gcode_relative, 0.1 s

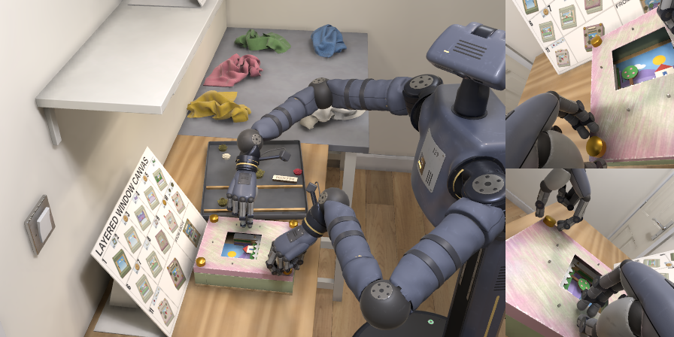R 567 -77 86, 7 26 -96, 21 94 27, 3, tips 16 39 124, 24 56 125, 6 56 126, -10 40 66, -21 39 60. L 478 105 85, 0 0 -100, -98 -18 0, 32, tips 14 -23 125, 24 -70 125, 6 -70 125, -10 -41 66, -21 -39 60. Base. Camera 624 1170 1165, -5 -81 -59, -100 7 -2

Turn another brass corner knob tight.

T1 G91 G1 X0.0 Y0.0 Z0.0 A0.0 B0.0 C0.0 S23.9
T2 G91 G1 X0.0 Y0.0 Z0.0 A0.0 B0.0 C0.0 S26.5
T2 M100 (thumb) 0.9 -5.1 -1.0
T2 M100 (index) 0.0 3.0 0.0
T2 M100 (middle) 0.0 3.1 0.0
